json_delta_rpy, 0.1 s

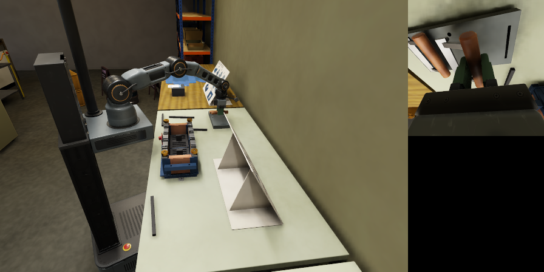R 676 44 83, 1 3 -100, -38 -92 -3, 21. Base. Camera -77 -1053 682, 43 74 -51, 87 -49 2

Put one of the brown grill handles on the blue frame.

{"arm": {"position": {"x": -4.7, "y": -4.8, "z": 14.1}, "grip": 0.00}}
